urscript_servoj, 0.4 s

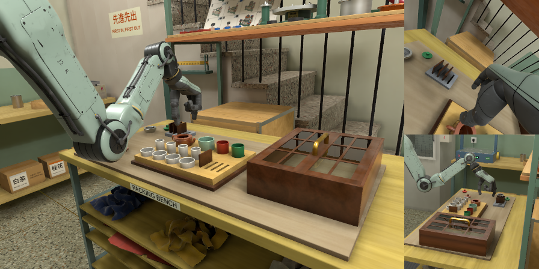R joints -7 21 108 -10 -93 13, 671 55 118, 0 0 -100, 99 -16 0, 46, tips 19 11 149, 19 101 150, 8 53 90, -13 49 79. Torso joints 615. Base. Camera -151 -499 351, 82 49 -29, 50 -87 -5
servoj([-0.1183, 0.3655, 1.8853, -0.1678, -1.6257, 0.2208])
rq_move(152)
set_thumb([0.019, 0.011, 0.149])
set_index([0.019, 0.101, 0.150])
set_middle([0.008, 0.053, 0.090])
set_ring([-0.013, 0.049, 0.079])
set_torso([0.615])
set_base([0.000, 0.000, 0.0000])

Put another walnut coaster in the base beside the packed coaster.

servoj([-0.2230, 0.5259, 1.5891, -0.2292, -1.5099, 0.3325])
set_base([0.000, 0.000, -0.0004])
